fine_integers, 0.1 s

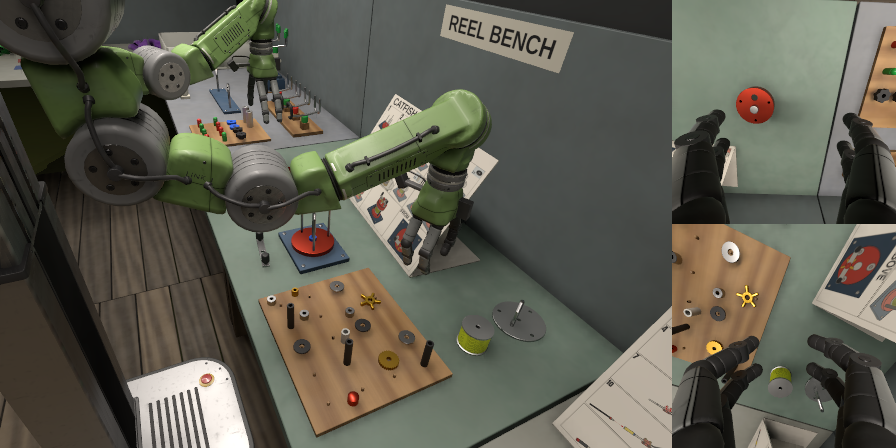R 555 -270 133, 0 1 -100, 91 41 0, 53, tips 18 -35 147, 18 34 147, -18 35 147, -18 -35 147. L 445 372 199, 0 0 -100, -1 100 0, 126, tips 18 74 147, 18 -74 147, -18 -74 147, -18 74 147. Base. Camera 140 -701 588, 38 73 -57, 90 -42 6
55539,-27042,13282,-17012,-26357,-68,5347,1844,-3504,14667,1842,3443,14668,-1842,3456,14655,-1842,-3457,14669,44531,37211,19891,-193,31384,-37,12610,1842,7400,14657,1842,-7408,14654,-1842,-7407,14654,-1842,7408,14653,0,0,0

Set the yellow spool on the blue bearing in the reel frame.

57186,-31654,12368,-18864,-25166,-82,5584,1844,-3587,14666,1842,3600,14663,-1842,3602,14652,-1842,-3604,14666,44461,37226,19923,-192,31375,-35,12610,1842,7400,14657,1842,-7408,14654,-1842,-7408,14654,-1842,7408,14653,-26,6,1
